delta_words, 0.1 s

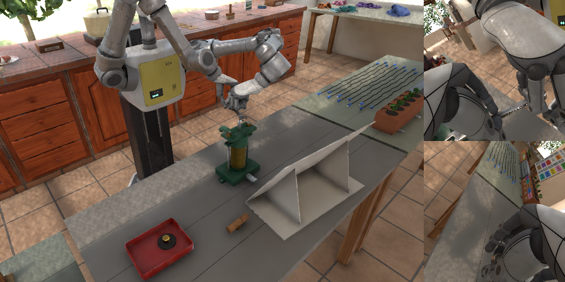R 57 562 1085, 8 98 -16, 89 0 46, 18, tips 16 33 135, 25 68 136, 7 68 135, -11 44 71. L 79 549 1010, -20 97 14, 94 15 31, 0, tips 18 -40 122, 19 -62 124, 7 -49 68, -11 -46 60. Base. Camera 765, -2 57 82, 100 3 0

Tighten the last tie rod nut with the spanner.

R left 18 near 8 ccw 2t500500500i500500500m500500500r500500500 L left 10 up 1 near 5 ccw 6t500493497i501508496m500500500r500500500 B500500500
